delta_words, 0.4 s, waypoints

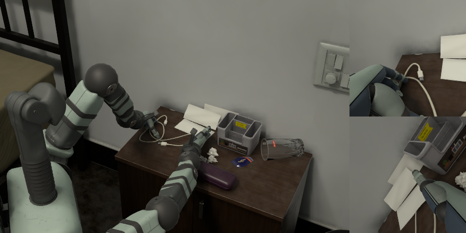R 50 1102 1366, -44 -7 90, 78 46 42, 24, tips 46 87 63, 22 118 84, 4 129 86, -15 122 83. L -63 1161 1431, 56 83 8, 15 -1 -99, 52, tips 12 5 104, 13 -83 105, 5 -37 62, -8 -34 55. Camera 1171, 0 61 79, 100 0 0

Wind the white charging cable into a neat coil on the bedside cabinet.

R right 1 down 3 near 1 tipaway 0 open 1t501500500i500502497m500499499r491504494 L left 2 down 2 near 4 tipaway 0 close 16t500488501i500509501m500500496r500500497
